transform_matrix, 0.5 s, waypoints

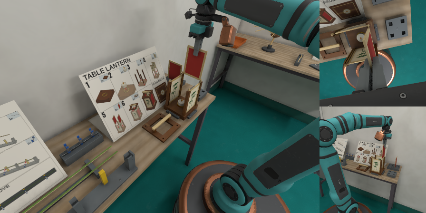R 493 -80 1079, 0 0 -100, 14 -99 0, 3. Base. Camera 82 524 1372, 54 -53 -66, -66 -75 6
matrix: 0.990 0.142 -0.001 0.493 0.142 -0.990 -0.001 -0.080 -0.001 0.001 -1.000 1.079; gripper: 0.003
base: 0.000 0.000 0.000

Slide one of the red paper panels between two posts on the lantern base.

matrix: 0.990 0.142 -0.001 0.492 0.142 -0.990 -0.001 -0.080 -0.001 0.001 -1.000 0.993; gripper: 0.000
